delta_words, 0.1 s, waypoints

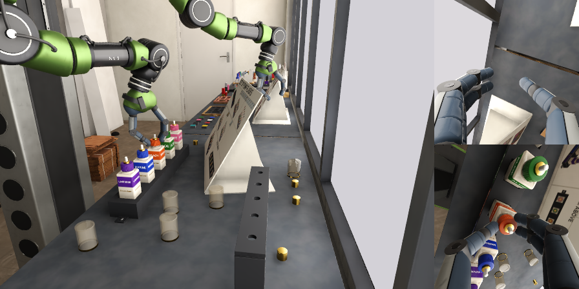R -190 249 818, 23 97 9, 90 -24 36, 23, tips 0 -20 146, 12 20 147, -12 20 147. L 238 197 1247, 34 94 -7, -94 34 1, 40, tips 0 29 146, 12 -28 147, -12 -28 147. Base. Camera 377, -1 32 95, 100 2 0

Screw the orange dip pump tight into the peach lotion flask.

R down 1 cw 16 close 15t500505498i500497498m500498500 L right 0 open 1t500500500i500500500m500500501 B499499500
